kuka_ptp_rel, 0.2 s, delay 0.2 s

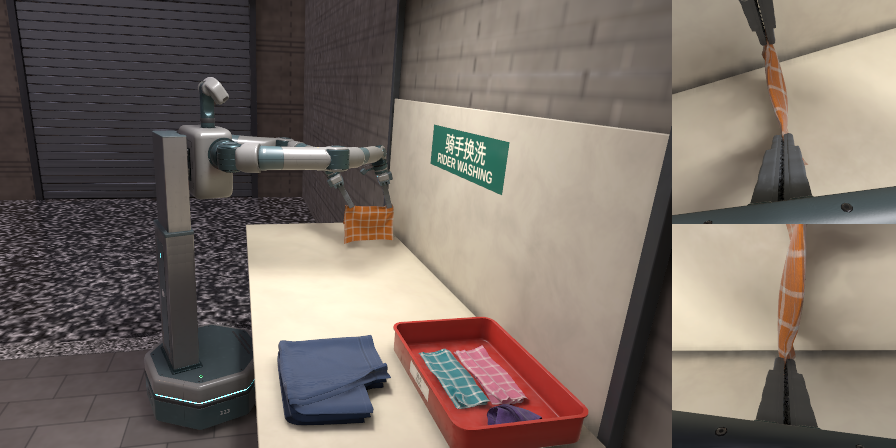R joints 92 35 -95 65 -101 79 -118, 817 -353 214, 25 -13 -96, 49 87 1, 3. L joints 86 -10 -90 77 -120 75 61, 653 -268 213, 44 -24 -87, -49 -87 0, 2. Torso joints 752. Base. Camera -561 -2085 775, 51 81 -29, 85 -52 4

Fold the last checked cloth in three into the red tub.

R: PTP_REL {A1 0.97, A2 -0.49, A3 0.18, A4 0.45, A5 0.59, A6 2.55, A7 5.49}
R: GRIP(0.0)
L: PTP_REL {A1 0.66, A2 3.26, A3 1.23, A4 1.78, A5 3.37, A6 -0.78, A7 -6.93}
L: GRIP(0.2)
